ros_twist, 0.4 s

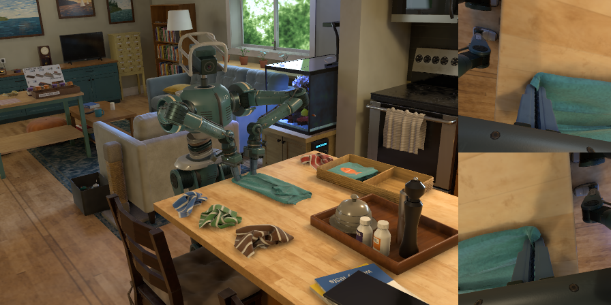R 340 -54 16, 12 15 -98, -99 3 -12, 4. L 337 48 18, 11 -17 -98, 99 0 11, 3. Base. Camera 1931 -1220 843, -77 55 -33, 59 80 -5

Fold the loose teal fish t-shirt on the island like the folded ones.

right_twist: {linear: {x: -0.048, y: 0.000, z: 0.063}, angular: {x: 0.00, y: -0.08, z: 0.00}}
right_gripper: {position: 0.002}
left_twist: {linear: {x: -0.049, y: 0.003, z: 0.057}, angular: {x: -0.01, y: -0.06, z: 0.02}}
left_gripper: {position: 0.001}
cmd_vel: {linear: {x: 0.000, y: 0.000}, angular: {z: 0.000}}
